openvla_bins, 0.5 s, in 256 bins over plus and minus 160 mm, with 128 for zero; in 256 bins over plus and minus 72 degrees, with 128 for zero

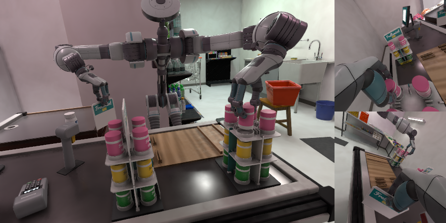R -343 -50 1008, 15 95 28, 87 1 -50, 0, tips 21 48 153, 30 67 154, 6 67 154. L 249 -6 594, 7 94 33, 88 -21 43, 36, tips 21 -30 153, 30 -87 154, 5 -86 154. Camera 469, -7 -95 -31

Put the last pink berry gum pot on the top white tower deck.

128 128 128 128 128 128 0 128 128 128 128 128 128 128 128 128 129 135 131 128 128 128 46 128 128 128 128 128 128 128 128 128
